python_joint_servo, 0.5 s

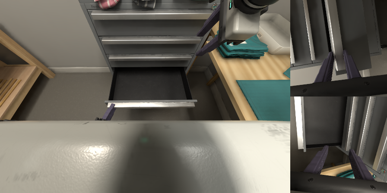R joints 111 52 -86 124 84 -92 -16, 467 -201 930, 50 -2 -87, 87 -4 50, 59. L joints 34 47 -122 95 -73 -79 52, 378 214 537, 95 -26 -19, -20 0 -98, 28. Torso joints 197. Base. Head 0 62. Camera 135 1 1146, 47 0 -88, 0 -100 0
right.servo_j([1.940, 0.916, -1.498, 2.171, 1.460, -1.601, -0.279])
right.gripper.move(0.059)
left.servo_j([0.589, 0.825, -2.131, 1.653, -1.273, -1.376, 0.909])
left.gripper.move(0.028)
torso.move(0.197)
base.move(0.000, 0.000, 0.000)
head.move(-0.001, 1.081)

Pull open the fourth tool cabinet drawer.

right.servo_j([1.940, 0.920, -1.497, 2.176, 1.459, -1.600, -0.277])
left.servo_j([0.583, 0.846, -2.136, 1.700, -1.281, -1.382, 0.881])
left.gripper.move(0.000)
